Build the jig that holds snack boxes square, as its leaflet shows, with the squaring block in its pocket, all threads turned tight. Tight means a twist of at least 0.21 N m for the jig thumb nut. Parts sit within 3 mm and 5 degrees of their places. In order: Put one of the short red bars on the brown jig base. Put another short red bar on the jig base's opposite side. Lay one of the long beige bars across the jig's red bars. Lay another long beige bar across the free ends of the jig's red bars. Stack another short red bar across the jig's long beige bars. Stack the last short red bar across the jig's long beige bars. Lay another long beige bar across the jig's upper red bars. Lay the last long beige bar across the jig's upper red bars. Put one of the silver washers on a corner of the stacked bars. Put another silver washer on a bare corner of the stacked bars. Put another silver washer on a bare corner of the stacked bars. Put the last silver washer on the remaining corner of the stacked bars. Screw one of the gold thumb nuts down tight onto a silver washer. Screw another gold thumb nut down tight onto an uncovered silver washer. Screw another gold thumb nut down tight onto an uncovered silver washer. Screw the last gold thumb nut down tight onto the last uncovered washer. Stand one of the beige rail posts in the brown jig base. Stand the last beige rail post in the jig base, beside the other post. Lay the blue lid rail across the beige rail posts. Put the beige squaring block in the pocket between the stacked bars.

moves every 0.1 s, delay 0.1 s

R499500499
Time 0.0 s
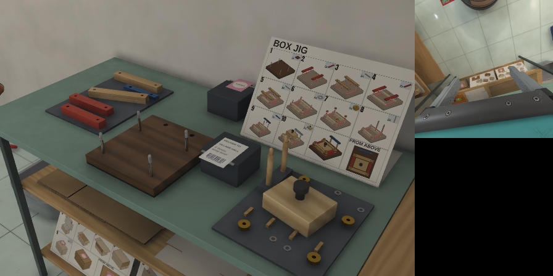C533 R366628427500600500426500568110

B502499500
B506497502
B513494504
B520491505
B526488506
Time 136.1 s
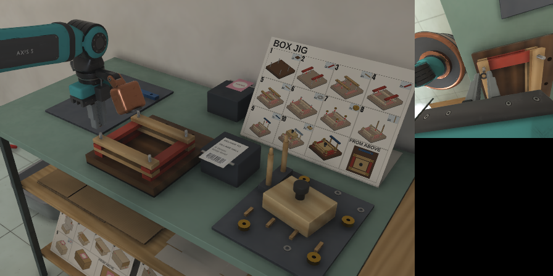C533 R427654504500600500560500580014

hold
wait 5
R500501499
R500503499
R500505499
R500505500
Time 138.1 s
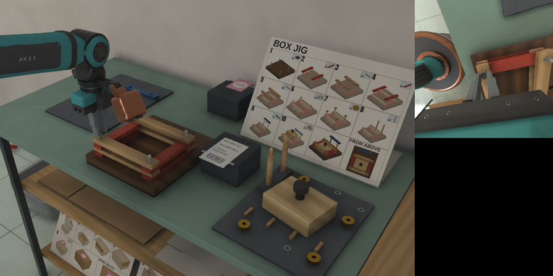C533 R427660504500600500560500580014

R499501500
R499501500
hold
R500502499
R500503499
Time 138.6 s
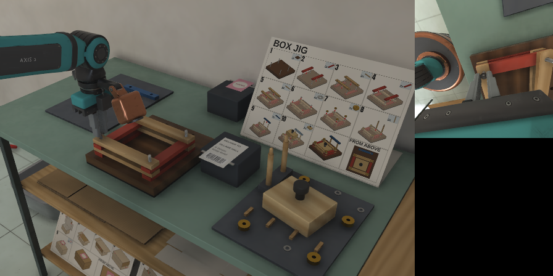C533 R427661504500600500560500580014

R500505499
R499505499
R499505499
R499505499
R500504499
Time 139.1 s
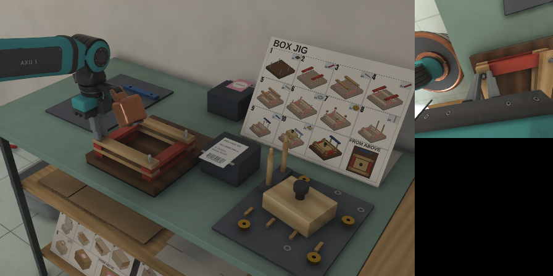C533 R427663504500600500560500580014

hold
hold
hold
R499499499500500500510
R499499500500500500509
hold
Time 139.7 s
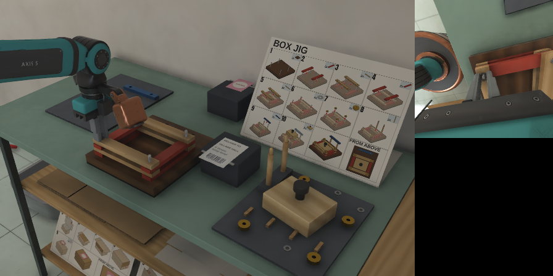C533 R427664504500600500560500580024

hold
hold
hold
R500494499
R501487497
R509480491500502500500
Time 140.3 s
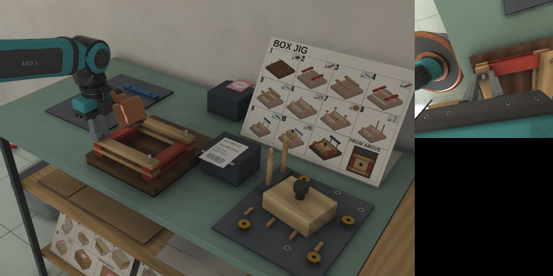C533 R427663504500600500560500580023

R520476484500505500500
R534477475500509500500
R544481467500512500500
R550487462500514500500
R552490460500514500500
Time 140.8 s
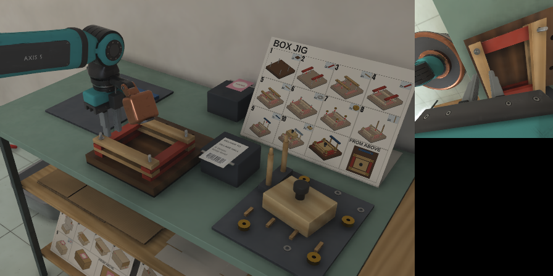C533 R442654493499600500570500571023

R553493460500514499500
R554495460499514499500
R554496460499515499500
R554497459499515499500
R553498459499514499500
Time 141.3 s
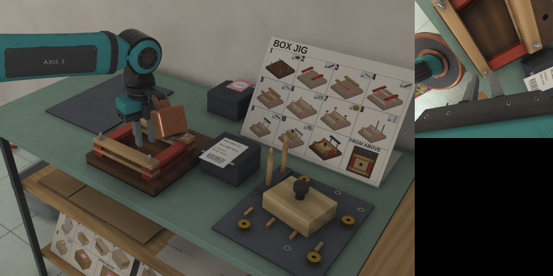C533 R465652477499600501584500555023

R553498459499514499500
R553498460499514499500
R554500460499515499500
R554500460499514499500
R553502460500514499500
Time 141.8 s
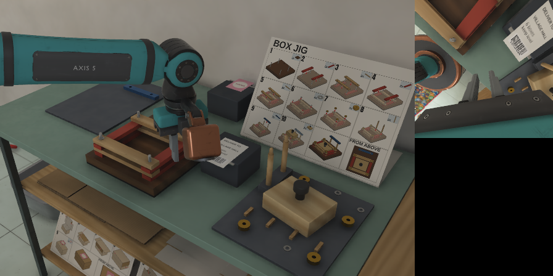C533 R488652460499600500593500535023

R553502460500514499500
R553504460499515499500
R553506460499515500500
R553508460499514500500
R552511460499514500500
